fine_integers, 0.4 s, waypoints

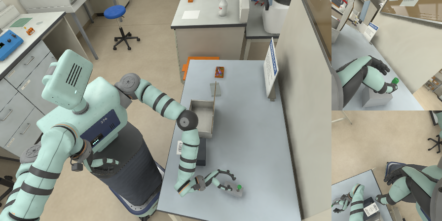R 335 -63 1170, 51 59 -63, -36 -51 -78, 39, tips 12 13 104, 18 65 105, 3 65 105. L 629 228 888, 96 27 -10, 27 -96 1, 36, tips 12 -15 104, 17 -64 105, 3 -64 105. Base. Camera 702 -62 1762, -51 36 -78, 72 67 -16
33489,-6344,116965,-21616,7289,-4087,3943,1235,1343,10427,1771,6544,10522,350,6549,10482,62885,22811,88780,-21878,-3067,-19795,3587,1250,-1518,10449,1720,-6351,10543,321,-6377,10501,0,0,0

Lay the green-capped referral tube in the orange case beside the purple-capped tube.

33477,-6334,116966,-21610,7293,-4072,3962,1221,1320,10430,1768,6595,10512,349,6561,10486,62908,22695,88628,-21901,-2879,-19784,3613,1272,-1540,10450,1717,-6356,10541,324,-6383,10497,1,4,-3
